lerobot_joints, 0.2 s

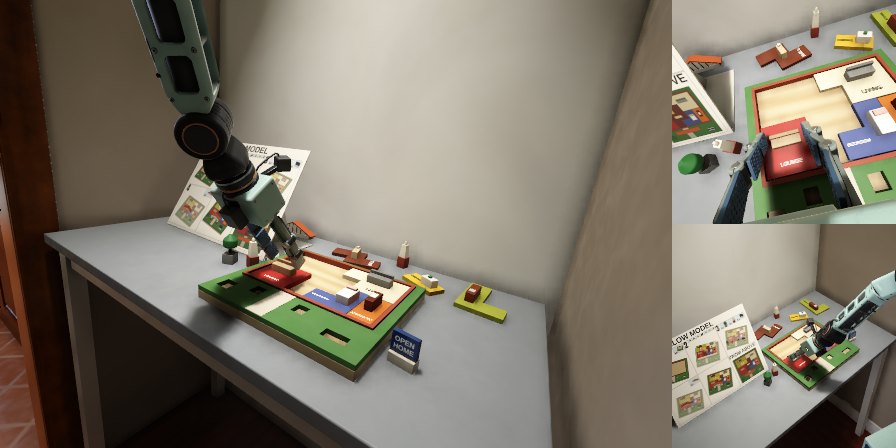R joints 14 33 30 125 -138 16 -53, 574 125 68, 58 16 -80, 26 -97 0, 58. Torso joints 337. Base. Camera 255 -361 283, 66 71 -24, 74 -66 10
{"j1.pos": 14.3, "j2.pos": 32.8, "j3.pos": 30.3, "j4.pos": 124.9, "j5.pos": -137.9, "j6.pos": 15.8, "j7.pos": -53.2, "grip.pos": 42, "t1.pos": 337.4, "forward.pos": 0.0, "left.pos": 0.0, "turn_left.pos": 0.0}

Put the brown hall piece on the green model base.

{"j1.pos": 9.1, "j2.pos": 25.8, "j3.pos": 24.1, "j4.pos": 124.6, "j5.pos": -130.8, "j6.pos": 8.9, "j7.pos": -56.9, "grip.pos": 42, "t1.pos": 337.4, "forward.pos": 0.0, "left.pos": 0.0, "turn_left.pos": 0.0}
